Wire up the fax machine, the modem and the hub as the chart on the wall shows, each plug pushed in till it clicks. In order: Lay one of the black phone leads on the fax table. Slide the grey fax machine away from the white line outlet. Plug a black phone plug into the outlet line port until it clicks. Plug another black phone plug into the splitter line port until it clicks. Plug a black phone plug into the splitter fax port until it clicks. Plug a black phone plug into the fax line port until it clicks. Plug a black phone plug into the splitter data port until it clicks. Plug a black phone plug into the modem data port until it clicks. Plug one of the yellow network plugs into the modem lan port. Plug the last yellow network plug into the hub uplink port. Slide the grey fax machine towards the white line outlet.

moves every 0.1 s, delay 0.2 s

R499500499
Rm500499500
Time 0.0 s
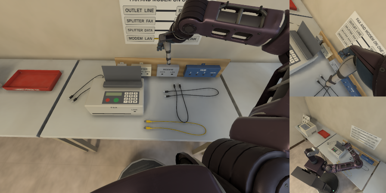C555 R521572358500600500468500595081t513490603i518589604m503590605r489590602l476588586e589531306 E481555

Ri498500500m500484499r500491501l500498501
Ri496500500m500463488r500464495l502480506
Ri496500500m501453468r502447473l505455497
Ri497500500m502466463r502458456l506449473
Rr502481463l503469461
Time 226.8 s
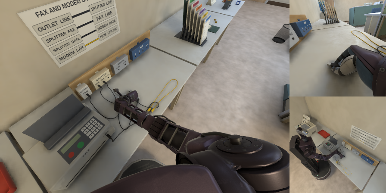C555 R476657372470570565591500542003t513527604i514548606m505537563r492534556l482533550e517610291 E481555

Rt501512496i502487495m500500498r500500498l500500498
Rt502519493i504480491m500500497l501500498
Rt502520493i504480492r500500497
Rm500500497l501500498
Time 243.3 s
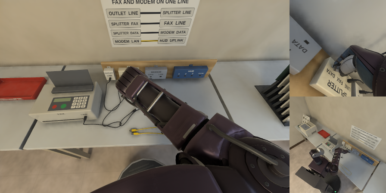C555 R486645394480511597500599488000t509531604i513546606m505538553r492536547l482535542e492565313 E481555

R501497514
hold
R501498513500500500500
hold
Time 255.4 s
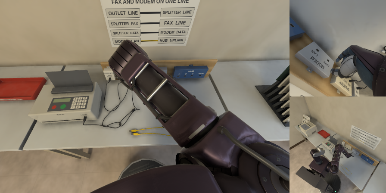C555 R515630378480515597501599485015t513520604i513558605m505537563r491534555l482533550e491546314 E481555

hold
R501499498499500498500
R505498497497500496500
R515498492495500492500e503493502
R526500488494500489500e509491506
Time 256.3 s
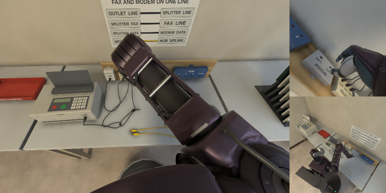C555 R524630374482525595514596477015t513520604i513558605m505537563r491534555l482533550e494542316 E481555

R541506480489500482500e514498508
R540506481489500482500e514500508
R540506481489500482500e515503508
R539507482489500482500e513504507
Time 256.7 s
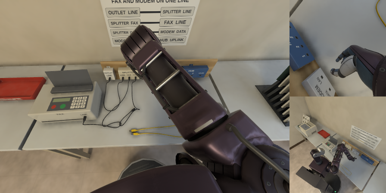C555 R541632367489541590535587464015t513520604i513558605m505537563r491534555l482533550e499540319 E481555

R539507482489501482500e509508505
R538506482489501482500e507512504
R538507481489500482500e505517503
R538507481489500481500
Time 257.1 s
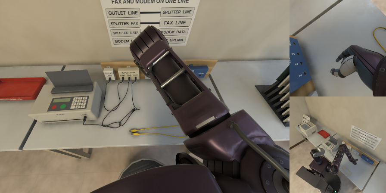C555 R556636360500555583553570453015t513520604i513558605m505537563r491534555l482533550e504542322 E481555

R538508482489500481500e504526501
R539508482489500482500e504528500
R541508481489500482500e507530500
R542509480489500482500e505537497
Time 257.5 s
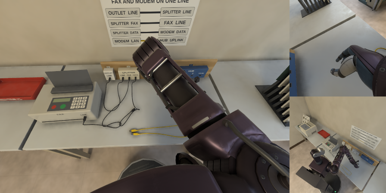C555 R571639353515565575568548445015t513520604i513558605m505537563r491534555l482533550e505549323 E481555

R544509479490500482500e507541495
R544509479490500482500e506545491
R539508482491500484500
R529507485493500487500
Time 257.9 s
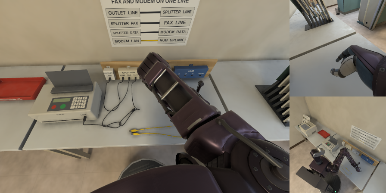C555 R588642345530570565576523439015t513520604i513558605m505537563r491534555l482533550e508562322 E481555

R518504491495500491500
R509502494497501494500
R502500498498500496500
hold
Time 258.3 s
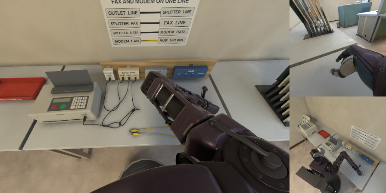C555 R600646340542570557579503438015t513520604i513558605m505537563r491534555l482533550e510576318 E481555

hold
R500499499
hold
hold
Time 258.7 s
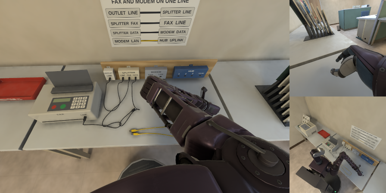C555 R601646339544570556579500438015t513520604i513558605m505537563r491534555l482533550e509578317 E481555

hold
B500506503
B501515508
B502527514
B503537519
B503547524
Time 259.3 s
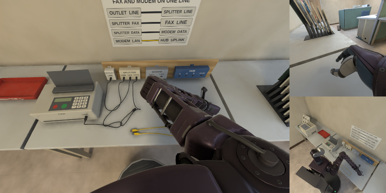C555 R600646339544570556579500438015t513520604i513558605m505537563r491534555l482533550e508578317 E481555

B503555528
B503561531
B503567534
B503570536
